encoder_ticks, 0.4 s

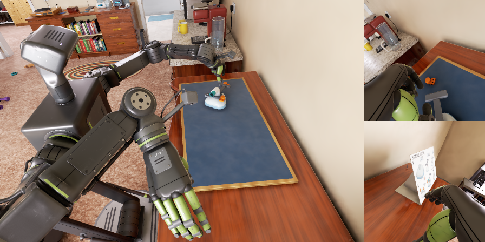R joints 149 59 -119 117 -107 115 -58, 423 -390 1218, 35 -14 -93, 14 -97 20, 96, tips 15 -12 123, 21 106 124, 4 106 125, -13 107 122, -28 104 102. L joints 98 40 -87 81 52 -101 105, 617 320 1072, 20 1 -98, -38 -92 -8, 18, tips 17 -24 107, 17 -69 108, 6 -44 74, -10 -40 65, -21 -39 59. Torso joints 410. Base. Camera 422 -602 1619, -2 75 -66, 100 -4 -9
3746,2724,698,3379,836,3362,1393,96,15,-12,123,21,106,124,4,106,125,-13,107,122,-28,104,102,3166,2501,1053,2969,2634,898,3238,18,17,-24,107,17,-69,108,6,-44,74,-10,-40,65,-21,-39,59,410,0,0,2048

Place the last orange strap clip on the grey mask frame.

3745,2724,698,3380,836,3362,1393,96,15,-12,123,21,106,124,4,106,125,-13,107,122,-28,104,102,3092,2532,1100,2864,2601,867,3490,18,17,-23,107,16,-69,108,6,-44,74,-10,-40,66,-21,-39,59,410,0,0,2048
